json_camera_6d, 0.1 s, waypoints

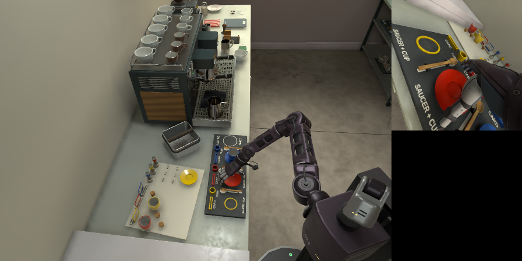R 190 257 1392, 7 70 71, -92 32 -22, 81, tips 13 -27 93, 18 106 93, 3 106 95, -11 107 91, -25 103 73. Base. Camera 1208, -8 -67 -74
{"arm": {"position": [0.190, 0.257, 1.392], "rotation": [0.375, 0.639, -0.672, -0.924, 0.315, -0.217], "gripper": 0.081, "thumb": [0.013, -0.027, 0.093], "index": [0.018, 0.106, 0.093], "middle": [0.003, 0.106, 0.095], "ring": [-0.011, 0.107, 0.091], "little": [-0.025, 0.103, 0.073]}, "base": [0.000, 0.000, 0.000]}

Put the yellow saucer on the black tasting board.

{"arm": {"position": [0.148, 0.235, 1.373], "rotation": [0.376, 0.640, -0.670, -0.924, 0.315, -0.217], "gripper": 0.081, "thumb": [0.013, -0.027, 0.093], "index": [0.018, 0.106, 0.093], "middle": [0.003, 0.106, 0.095], "ring": [-0.011, 0.107, 0.091], "little": [-0.025, 0.103, 0.073]}, "base": [0.000, 0.000, 0.000]}
